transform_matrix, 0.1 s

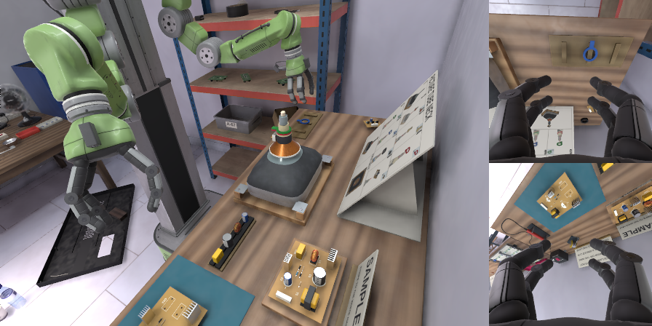R 486 -492 289, 43 -31 -85, 59 81 0, 60, tips 18 -38 147, 18 38 147, -18 38 147, -18 -38 147. L 483 276 158, 22 3 -97, 0 100 3, 59, tips 18 37 147, 18 -38 147, -18 -38 146, -18 38 147. Base. Camera 813 -612 557, -48 65 -59, 85 51 -13
right matrix: -0.682 0.590 0.432 0.486 0.499 0.808 -0.314 -0.492 -0.534 0.002 -0.845 0.289; gripper: 0.060; thumb: 0.018 -0.038 0.147; index: 0.018 0.038 0.147; middle: -0.018 0.038 0.147; ring: -0.018 -0.038 0.147
left matrix: -0.975 -0.003 0.222 0.483 0.004 0.999 0.032 0.276 -0.222 0.032 -0.974 0.158; gripper: 0.059; thumb: 0.018 0.037 0.147; index: 0.018 -0.038 0.147; middle: -0.018 -0.038 0.146; ring: -0.018 0.038 0.147
base: 0.000 0.000 0.000

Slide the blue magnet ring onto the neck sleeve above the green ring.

right matrix: -0.682 0.590 0.432 0.485 0.499 0.807 -0.314 -0.492 -0.534 0.001 -0.845 0.289; gripper: 0.059; index: 0.018 0.037 0.147
left matrix: -0.995 -0.003 0.100 0.476 -0.001 1.000 0.024 0.308 -0.100 0.024 -0.995 0.125
